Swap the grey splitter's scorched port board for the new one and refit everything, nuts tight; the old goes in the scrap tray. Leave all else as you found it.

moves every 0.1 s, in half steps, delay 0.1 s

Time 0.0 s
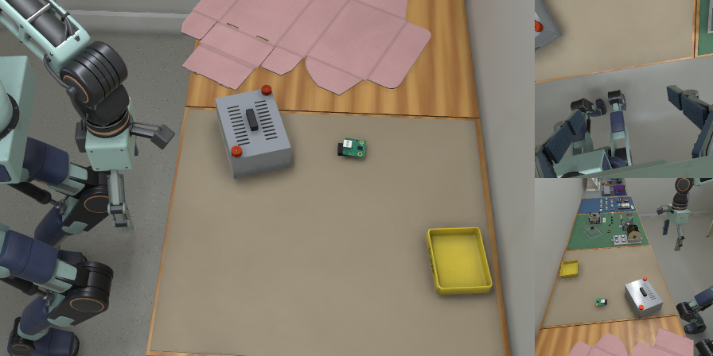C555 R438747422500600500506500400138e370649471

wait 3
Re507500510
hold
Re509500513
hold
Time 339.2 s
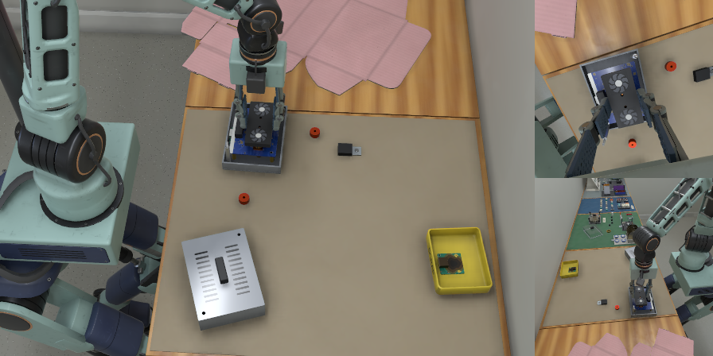C555 R489771480500600500600500491048e423649454

hold
R501496502
R500500500500500500512
R500500500
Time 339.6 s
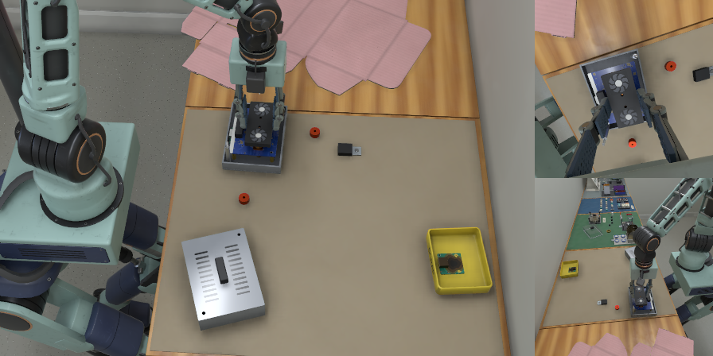C555 R489771480500600500600500491049e423649454

hold
hold
hold
hold
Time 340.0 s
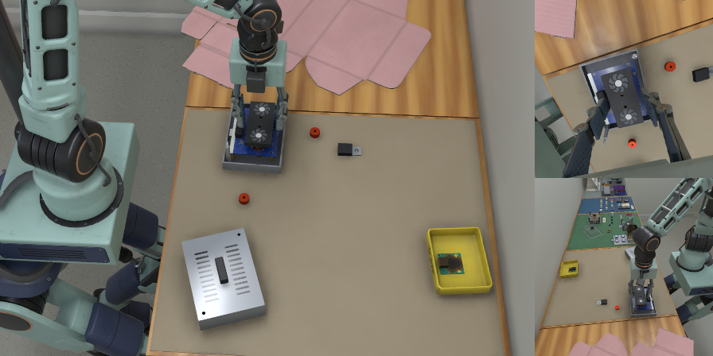C555 R489771480500600500600500491061e423649454

R498480494
R497460485500498500469
R492454456500494500500
R487462428500492500500
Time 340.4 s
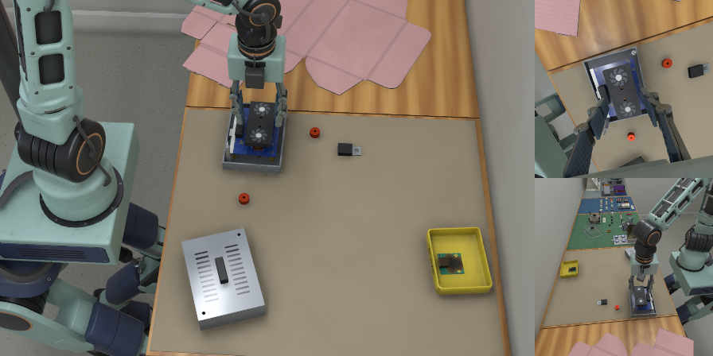C555 R489764476500600500600500493051e420647446

R484476410500490500500
R482492404498488501500
R482502404498488501500
R481506403498488501500e472504439
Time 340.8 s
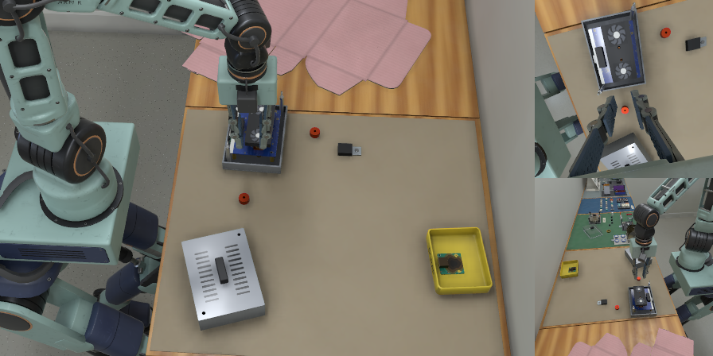C555 R485761455500600500600500501030e412647431

R481508403498486501500e473506443
R482510404498486501500
R481510403497488500500
R482508404497488500500
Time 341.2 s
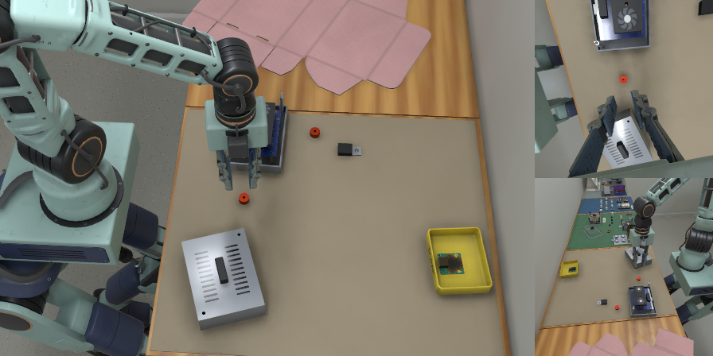C555 R481763434500600501599500511030e406649419

R483508403498488501500
R483508403498488501500
R482508404497488500500e478510469
R483508409497488500500
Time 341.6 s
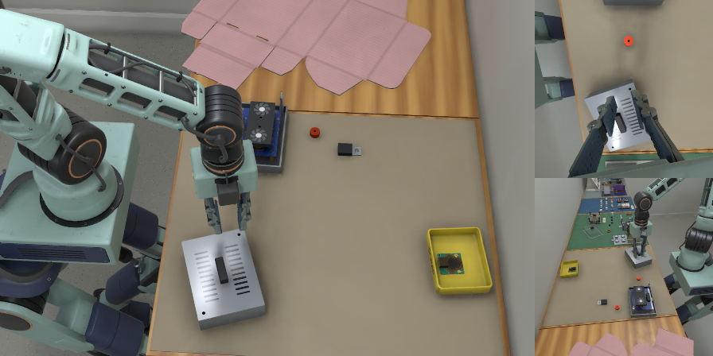C555 R477765413500600501598500521030e400651412

R488506427497490500500
R492504449497494500500
R497502472
hold
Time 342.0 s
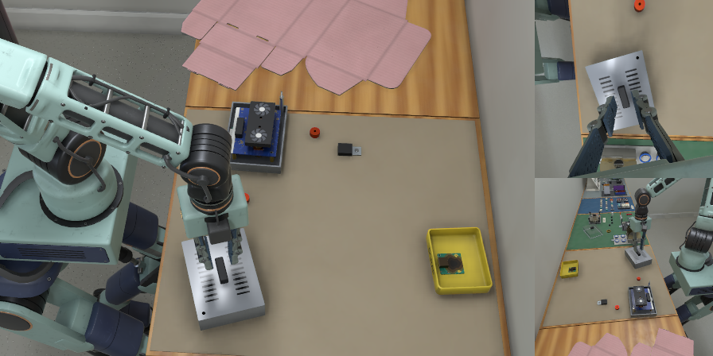C555 R474766401500600500597500525030e398652409

hold
hold
R500520500500498500497
R500538500
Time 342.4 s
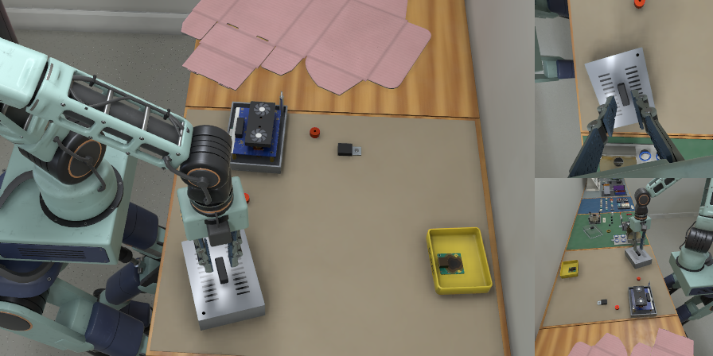C555 R474769401500600500597500526028e399652409

R501536502
R501524502
hold
hold
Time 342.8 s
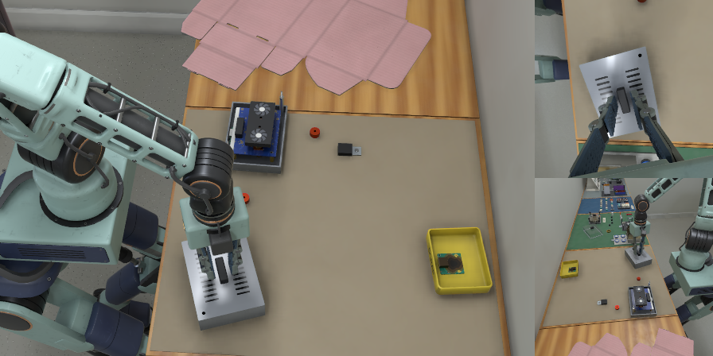C555 R475773401500600500596500526027e404651410

R499500498
R500502500500500500473
R500500500
hold
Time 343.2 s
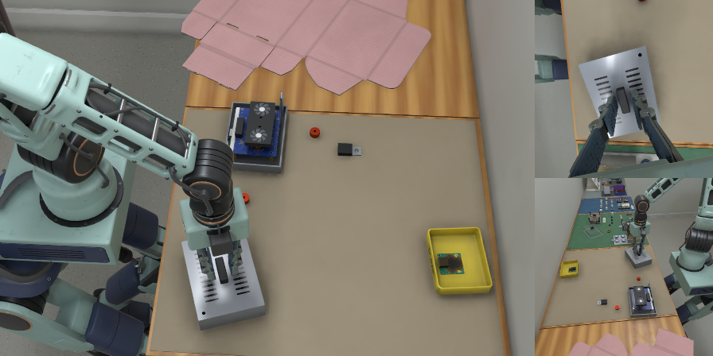C555 R475773401500600500596500526019e404651410

hold
hold
R500500500
hold
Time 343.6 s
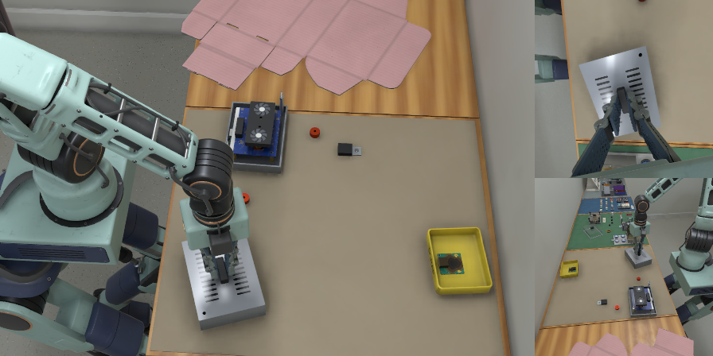C555 R475773401500600500597500526014e404651410

hold
R502484513500502500500
R505468531500504500500
R510458557500508500500
R512452578500510500500
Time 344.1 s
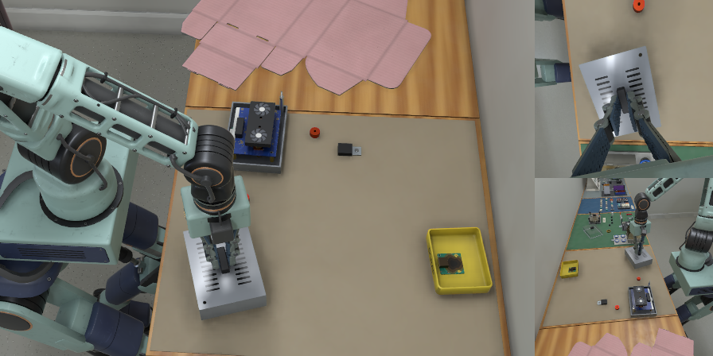C555 R476767408500600500597500523014e401651412

R514452587500512500500
R514456589503512500500
R514456589503510500500
R514456589503510500500
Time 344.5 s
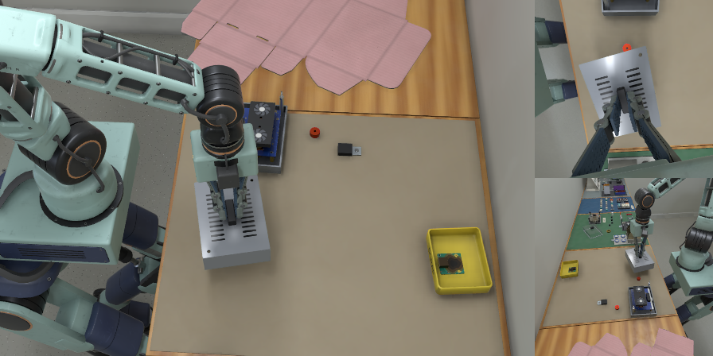C555 R479756429500600499599500514014e400650415

R515460591503512500500e517496513
R514466594501512502500e524494519
R515476595500512500500
R517486597502512499500
